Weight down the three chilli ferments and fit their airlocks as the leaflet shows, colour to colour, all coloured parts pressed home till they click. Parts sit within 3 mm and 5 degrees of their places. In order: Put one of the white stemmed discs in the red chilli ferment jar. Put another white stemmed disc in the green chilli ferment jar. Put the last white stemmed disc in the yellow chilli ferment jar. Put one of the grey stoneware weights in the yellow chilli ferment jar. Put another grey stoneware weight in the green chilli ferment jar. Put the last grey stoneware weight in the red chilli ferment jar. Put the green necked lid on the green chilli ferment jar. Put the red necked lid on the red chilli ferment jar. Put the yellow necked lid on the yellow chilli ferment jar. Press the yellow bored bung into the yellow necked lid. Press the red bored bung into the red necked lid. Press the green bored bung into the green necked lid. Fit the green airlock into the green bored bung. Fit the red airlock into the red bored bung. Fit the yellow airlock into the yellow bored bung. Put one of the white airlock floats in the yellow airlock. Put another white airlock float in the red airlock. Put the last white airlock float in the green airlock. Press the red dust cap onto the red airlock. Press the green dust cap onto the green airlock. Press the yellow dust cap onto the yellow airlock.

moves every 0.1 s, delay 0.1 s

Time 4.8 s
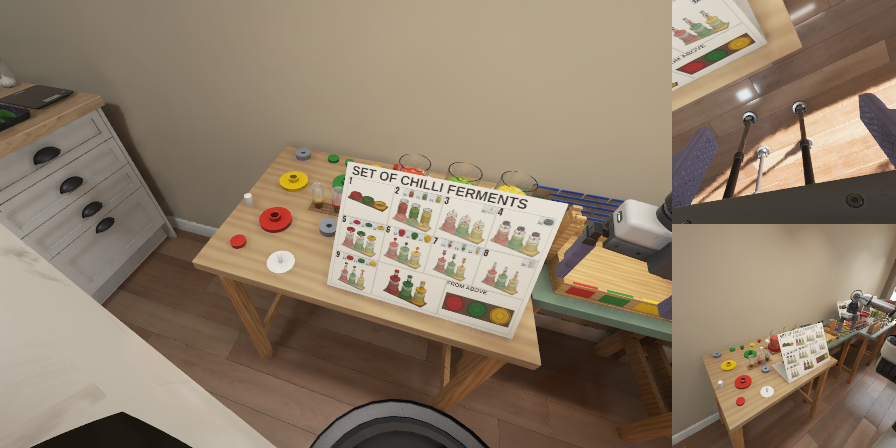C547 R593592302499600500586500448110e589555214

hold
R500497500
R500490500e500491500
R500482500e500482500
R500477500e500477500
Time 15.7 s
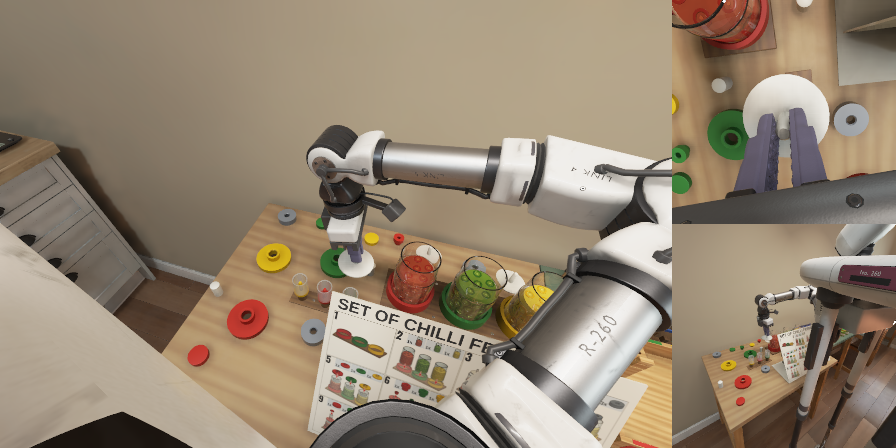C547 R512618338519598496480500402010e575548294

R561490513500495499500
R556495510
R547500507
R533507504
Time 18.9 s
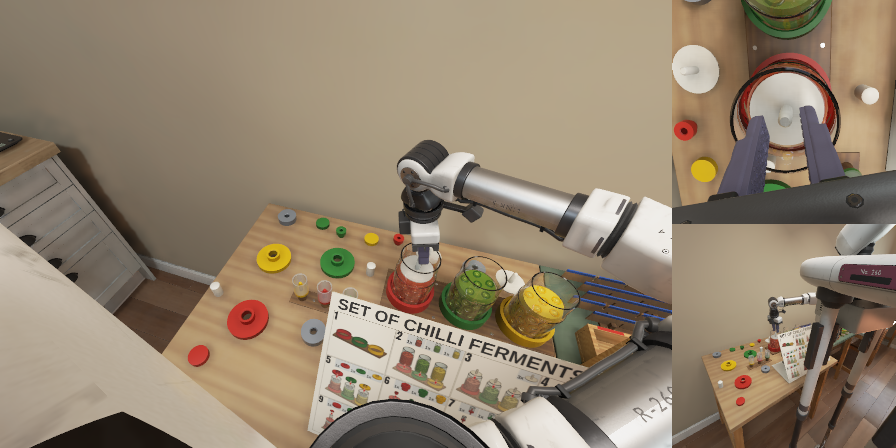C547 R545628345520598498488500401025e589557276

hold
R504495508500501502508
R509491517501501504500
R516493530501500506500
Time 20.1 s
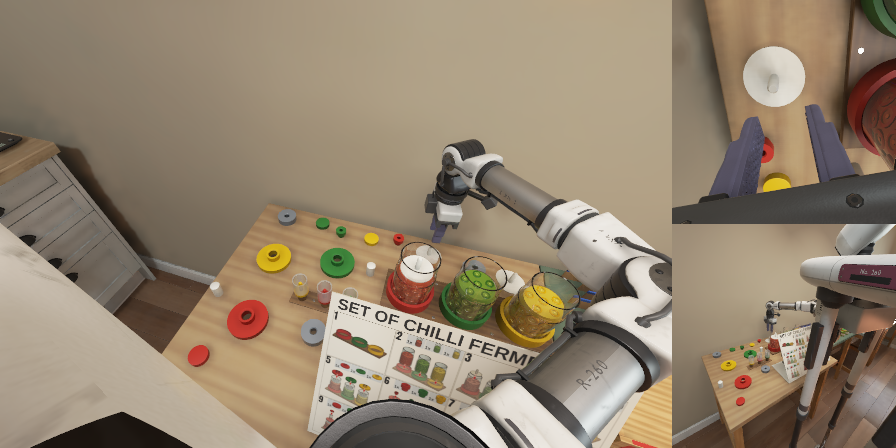C547 R562647374500600499486499401033e586575287

R503524502
R501512500
hold
hold
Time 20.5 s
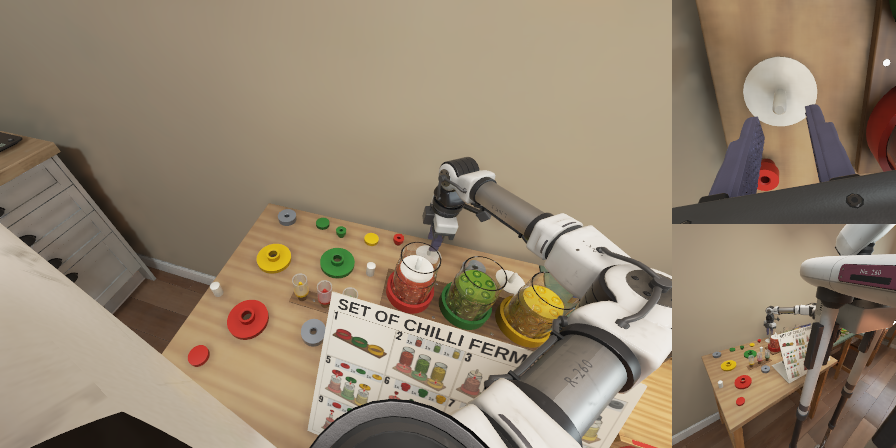C547 R563656375500600500486500401033e585581289

hold
R501509502
R502518503
R501522503
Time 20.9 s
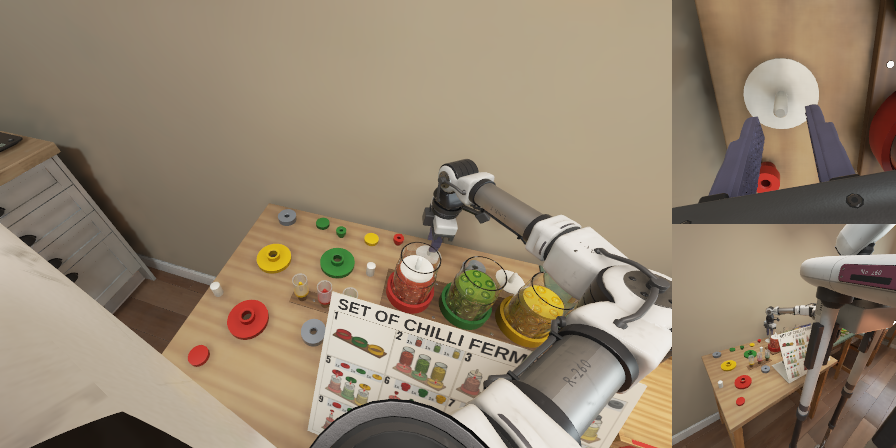C547 R563658376500600500486500401033e585581289

R500518501500500500466
R500511500
hold
hold
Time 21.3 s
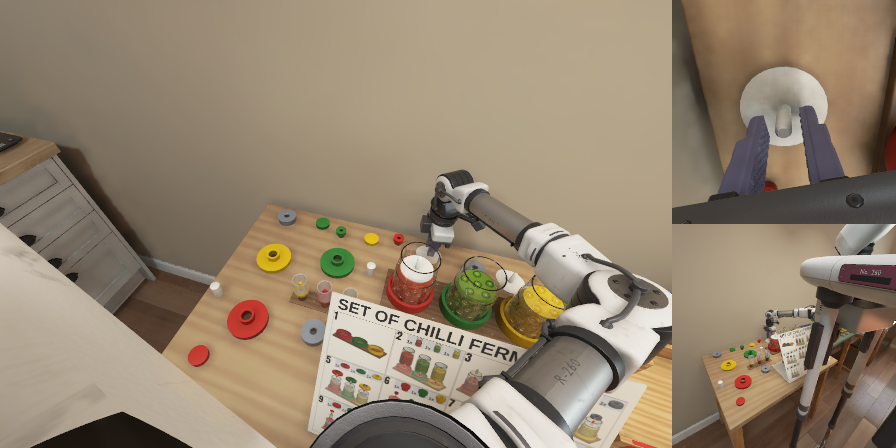C547 R564664376500600500486500401018e584585290

hold
R500500500
R500498500
R500487500
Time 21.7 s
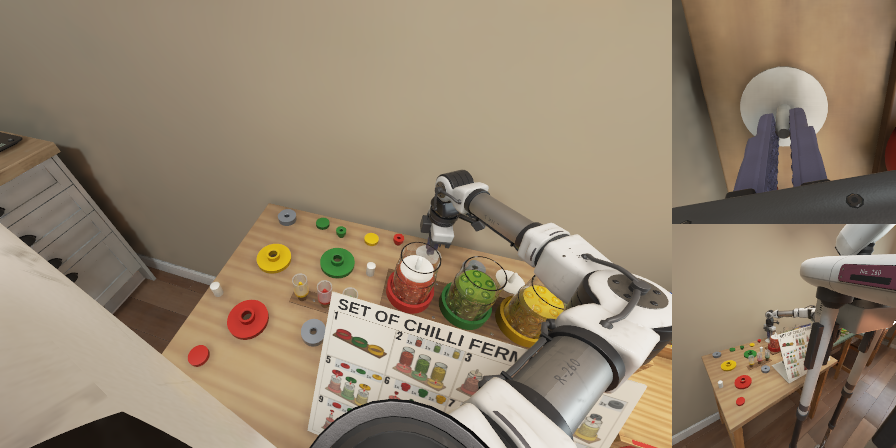C547 R564664376500600500486500401011e584585290

R500473499
R502457496
R504445491
R506438485e508471483
